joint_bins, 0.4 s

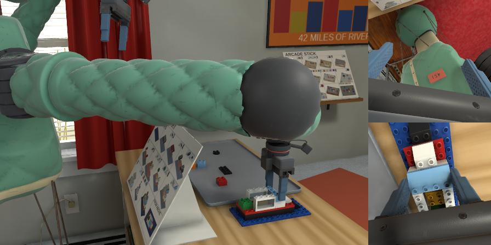R joints 98 69 -115 111 -94 71 62, 694 -438 871, 0 0 -100, -35 -94 0, 62. L joints 142 23 -99 128 149 -65 42, 364 -91 1310, -21 -15 -97, -72 -65 26, 110. Torso joints 675. Base. Camera -42 -1020 1336, 55 79 -27, 82 -58 -2

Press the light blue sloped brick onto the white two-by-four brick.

128 128 128 128 128 128 128 179 128 128 128 128 128 128 128 255 128 128 128 128
